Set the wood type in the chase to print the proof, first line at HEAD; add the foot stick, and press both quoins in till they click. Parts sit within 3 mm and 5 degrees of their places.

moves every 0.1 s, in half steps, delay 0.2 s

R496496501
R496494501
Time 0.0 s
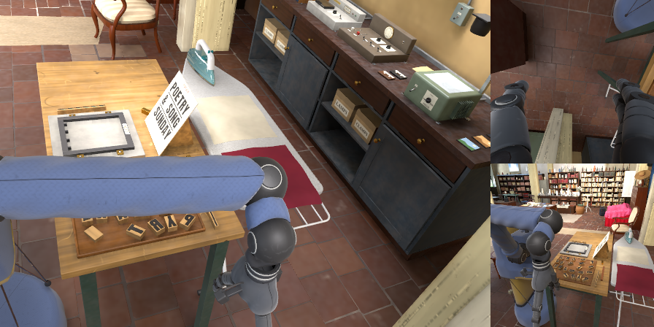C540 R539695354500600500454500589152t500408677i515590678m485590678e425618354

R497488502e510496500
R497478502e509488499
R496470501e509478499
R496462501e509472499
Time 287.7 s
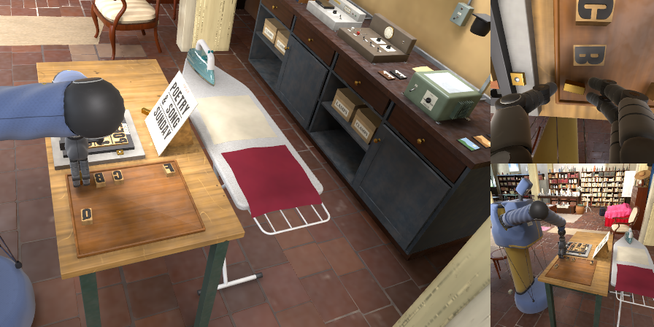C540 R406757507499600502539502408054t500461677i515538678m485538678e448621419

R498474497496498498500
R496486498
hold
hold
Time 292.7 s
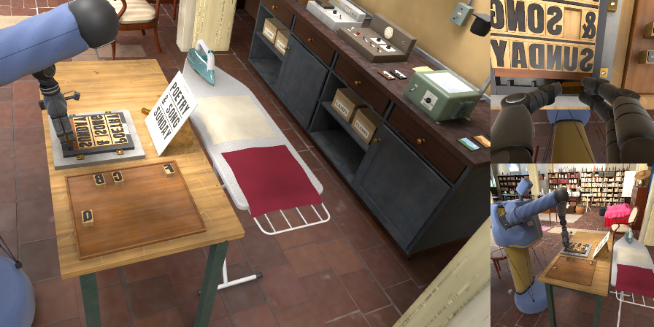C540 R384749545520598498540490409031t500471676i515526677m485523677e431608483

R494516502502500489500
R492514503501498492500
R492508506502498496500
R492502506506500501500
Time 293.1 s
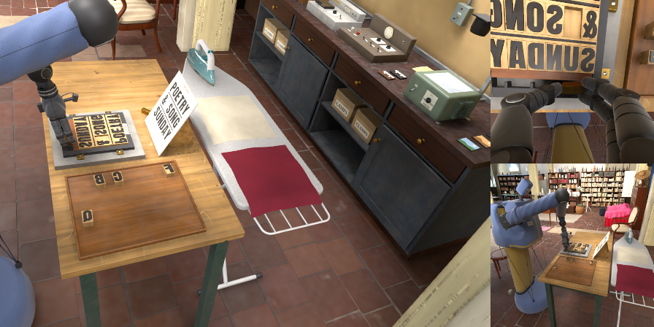C540 R384753546526597499539489409031t500471676i515526677m485523677e429609488

R494500502512500506500
R497502495515500511500
R498500494510500515500
R498500497501500516500
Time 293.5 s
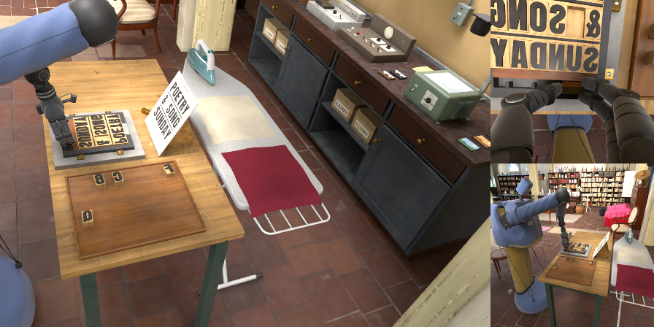C540 R384753546523597506539496408030t500471676i515526677m485522677e433611482

R500502500496500522500
R504502502492498527500
R507502503493498525500t500508498i500490498
R504500502493500517500
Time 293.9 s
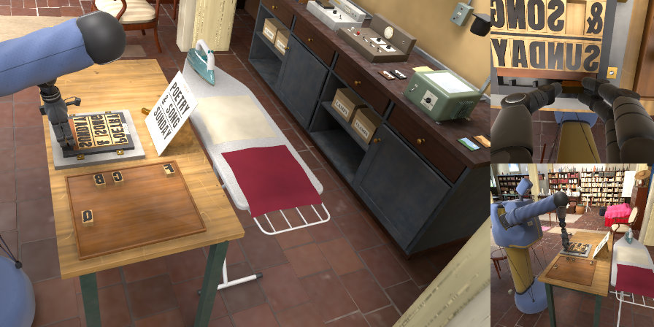C540 R384754546510599505539501408030t500471676i515526677m485521676e440616471

R500498503
hold
hold
hold
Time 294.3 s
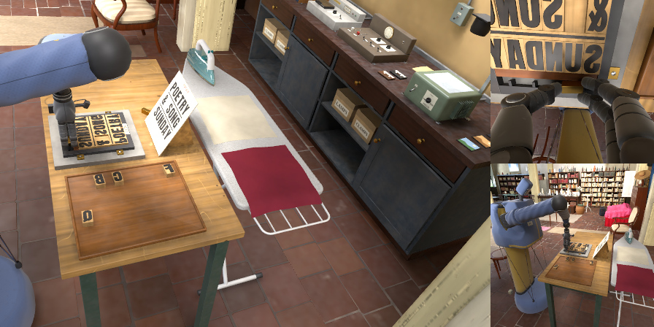C540 R385754546500600501539501408030t500471676i515526678m485521676e441619467

Rt500504499i500495499m500499500
Rt500501500i500499500m500499500
Rt500499500i500502500m500502500
R498500501t500497500i500503500m500503500
Ri500503500m500504500
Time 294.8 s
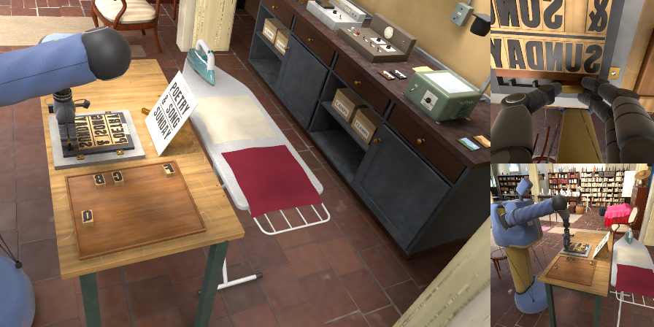C540 R385754546500600501539501408031t500470676i515526678m485521677e441619467

hold
Ri500503500
Rt500501500
R497496500i500503501
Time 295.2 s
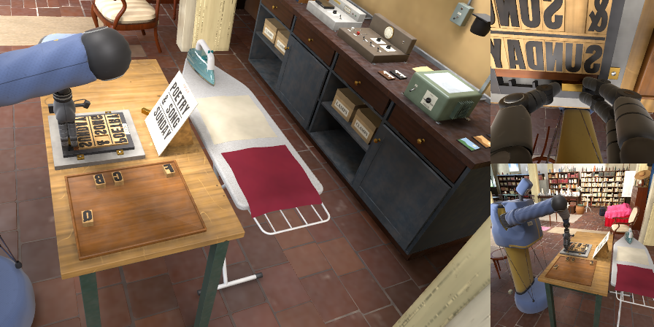C540 R385754546500600501539501408036t500467676i515528677m485525677e441619467

R497488500i500503501
R500480497496500501500m500503500
R504474492490500497500t500499500m500505501e485470510
R507478483489500495500m500505501
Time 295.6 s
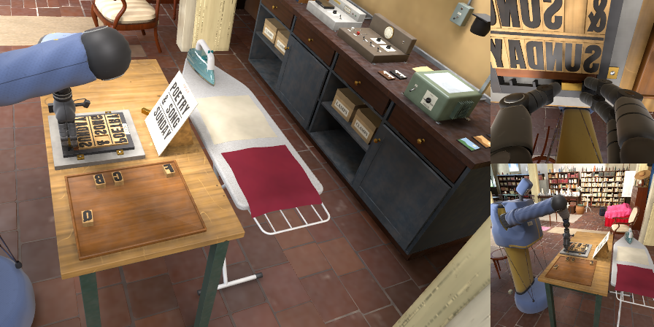C540 R385751545500600499539500408038t500468676i515531678m485526677e441617467

R509486474m500504501
R510498473497498500500
R508508477
R504514488
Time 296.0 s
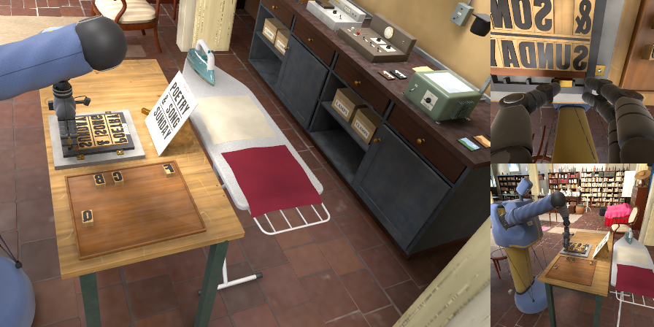C540 R388750540501600496540495409041t500467676i515531678m485531678e440613465

R500516497m500501500
R498514501
R497516500
R499518498t500497502
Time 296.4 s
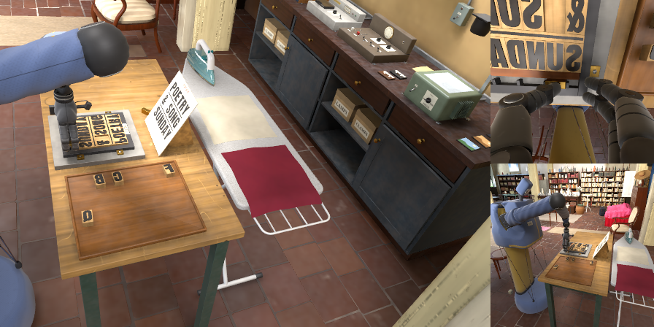C540 R388752539501600496540496409040t500469675i515531678m485531678e441615464

hold
Rt500496503
Rt500495503
Rt500495503
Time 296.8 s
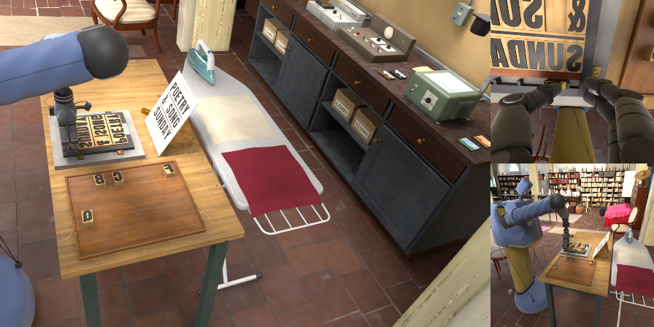C540 R388752539501600498540497409039t500469675i515531678m485531678e442616463

Rt500494503
hold
R499514498493502497500t500486503i500506500m500506500
R499508498t500485503
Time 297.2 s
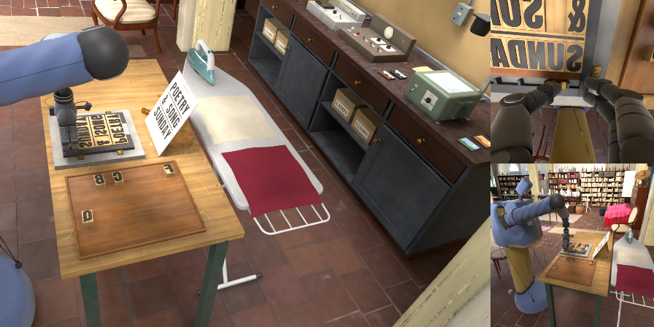C540 R388752539501600498540498409040t500469676i515531678m485532678e442616462

R498502501t500484503
R497498502t500484503
R495490503t500485502
R495480503t500488501
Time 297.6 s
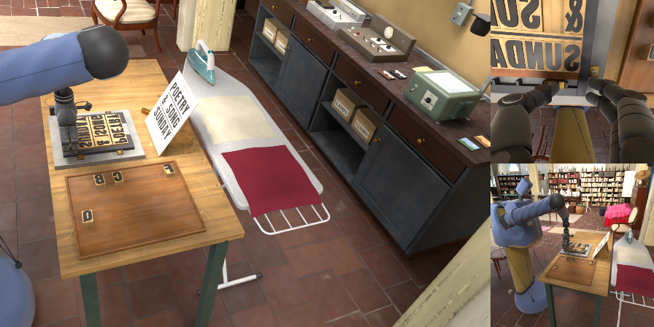C540 R388751539501600496540496408056t500458678i515537678m485537678e441615463

R497474502t500500499
R497478500t500508498
R497486500t500509498
hold
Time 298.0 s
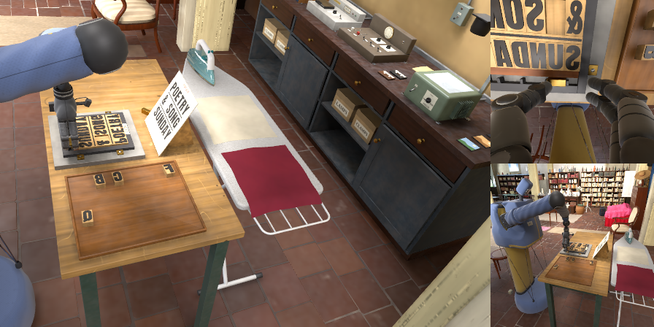C540 R388747539501600495540495408060t500454677i515537678m485537678e440612463

Rt500503500
hold
hold
B500500505
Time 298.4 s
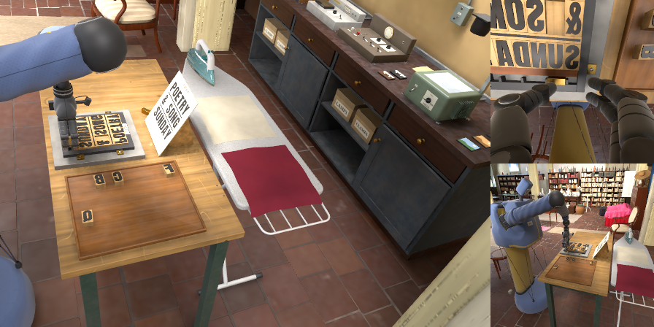C540 R388747539501600495540495408054t500461677i515537678m485537678e440612463

B500500518
B500500536
B500500551
B500500558
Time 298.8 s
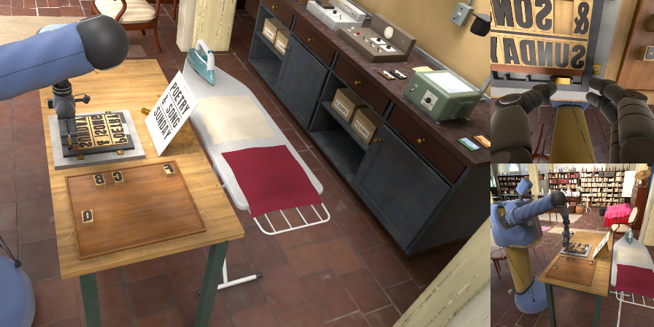C540 R383747547502600495546495412054t500461677i515537678m485537678e440612472

B500500558
B500500550
B500500535
B500500516
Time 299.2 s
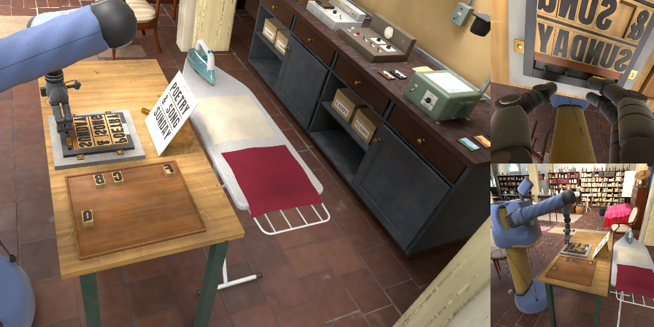C540 R372747562503600495559495419054t500461677i515537678m485537678e438612499

hold
hold
hold
R497498502
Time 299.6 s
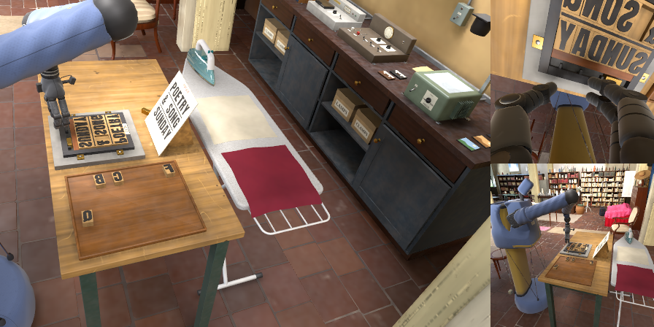C540 R369747564503600495561495421054t500461677i515537678m485537678e438612504

hold
hold
hold
R505498507500498500500
R514498517498496501500
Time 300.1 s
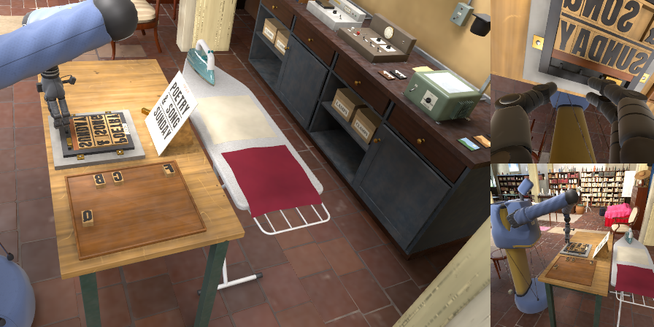C540 R369747564503600495561495421054t500461677i515537678m485537678e438612504

R530498533498490501500
R546498548497486502500
R565498565496480501500
R579498579496476501500e488500518
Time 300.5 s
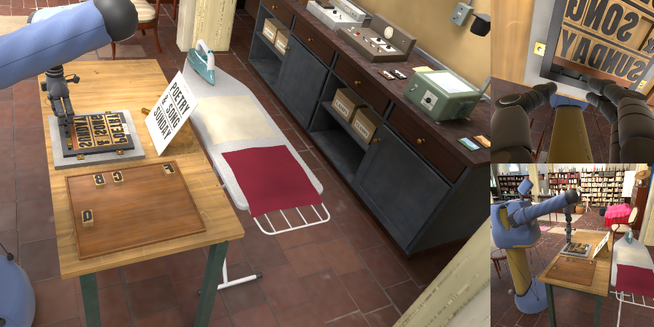C540 R374747569502600494565495424054t500461677i515537678m485537678e438612503

R590498591494474502500e482496527
R598498598494472502500e475496537
R599498597494470502500
R602496597494470499500
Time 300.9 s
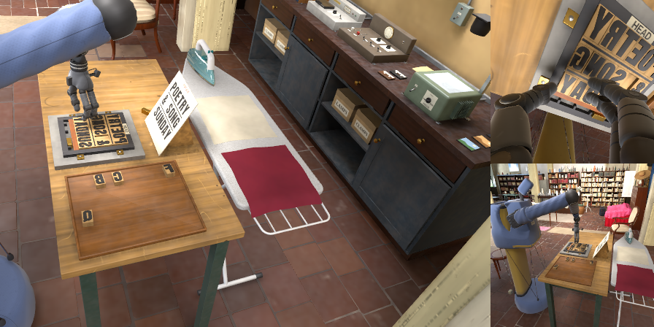C540 R395747589501599489579493439054t500461677i515537678m485537678e435612509

R601496595494472499500
R601498593494472499500
R599502589496472498500
R593506581495472496500
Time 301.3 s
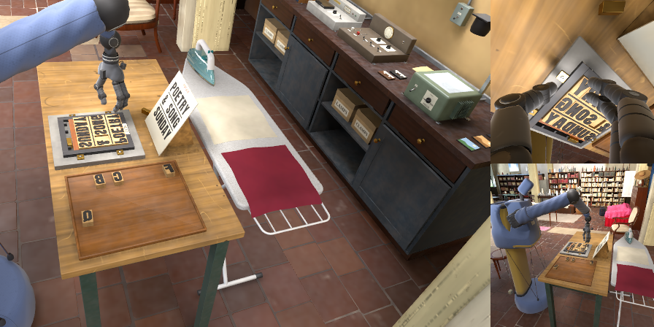C540 R415747606501599485589492456054t500461677i515537678m485537678e425613523

R576516564495478496500
R559528549498482497500
R541528530499488496500
R524522517499492496500
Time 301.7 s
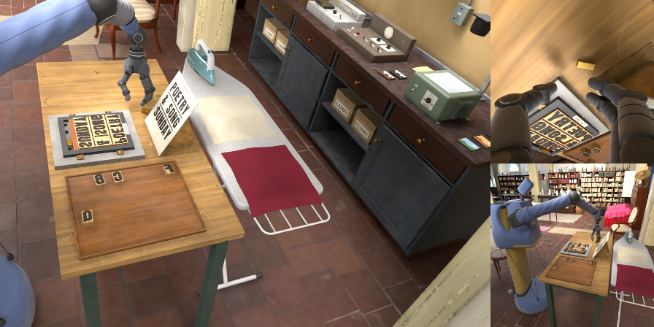C540 R435750621503598481596491473054t500461677i515537678m485537678e415620537

R509512506
hold
hold
hold
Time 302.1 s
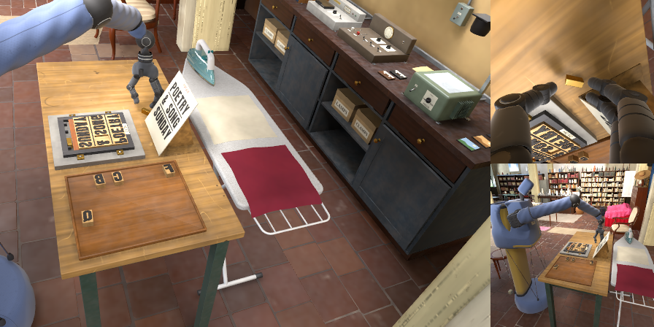C540 R440754625506598480597490478054t500461677i515537678m485537678e412624541

R495510493497510500500
R494520487493518497500
R496526488494514499500
R499524491
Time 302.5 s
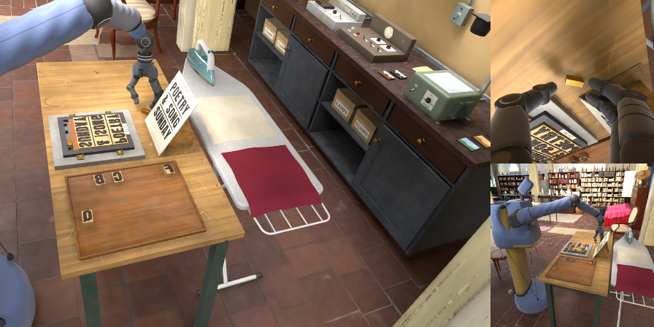C540 R439756623505597478595489472054t500461677i515537678m485537678e412626542

R501520494
R498516497
R496512498
R496508498
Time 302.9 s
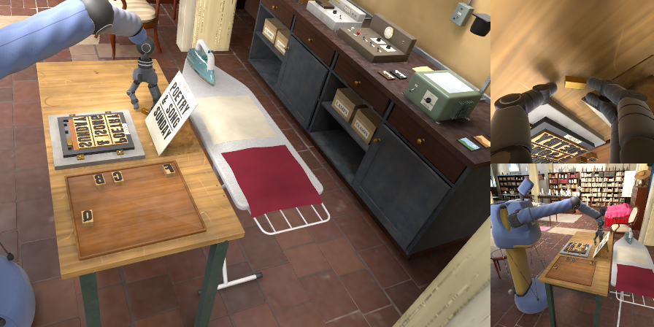C540 R439761622504597477595489469054t500461677i515537678m485537678e413630542

R496504501502500499500
R492504503507502500500
R489506505513506501500
R485506506518510502500
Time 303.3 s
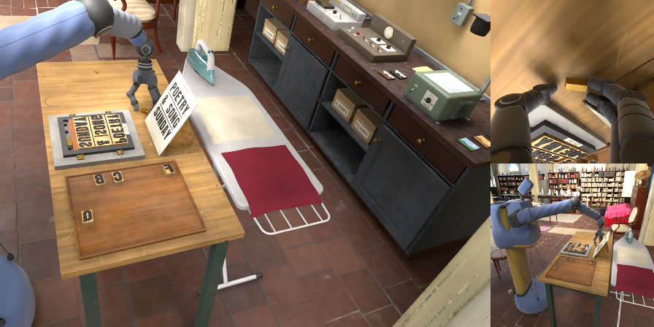C540 R439762622504597478594489469052t500463676i515537678m485537678e415630541

R481502508524512503500t500496501
R481498508525514504500
R485496506521510502500t500495501
R488494504514506502500t500499500
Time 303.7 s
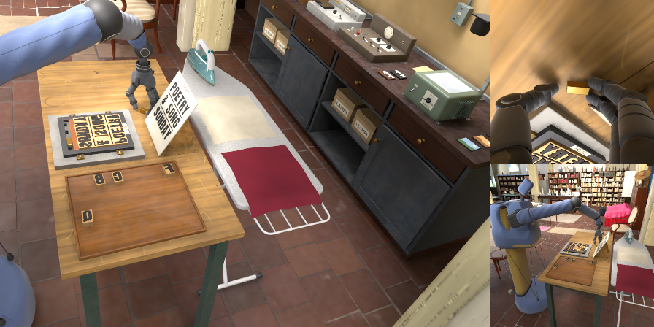C540 R436763624501600494592497460054t500461677i515537678m485537678e426629529

Rt500501500
R494496502503500500500
R496498501502500499500
hold
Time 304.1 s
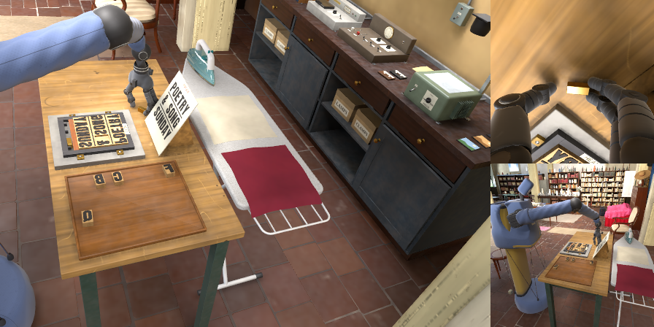C540 R435762625500600500591500458054t500461677i515537678m485537678e430629524

hold
hold
Rt500505500i500496500m500496500
Rt500512500i500488500m500488500
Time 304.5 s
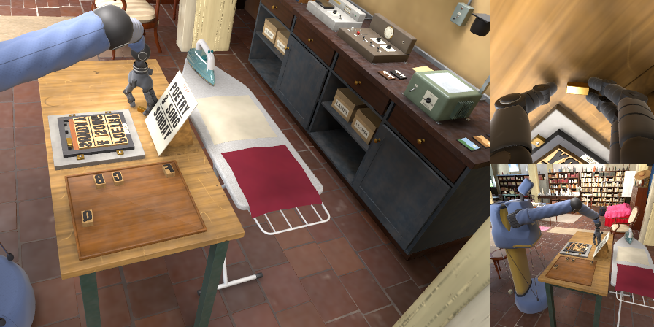C540 R435762625500600501590500457054t500461677i515537678m485537678e430629524

Rt500512500i500488500
Rt500511500i500488500m500488500
Rt500503499i500499500m500499500
Rt500506498i500497499m500497499
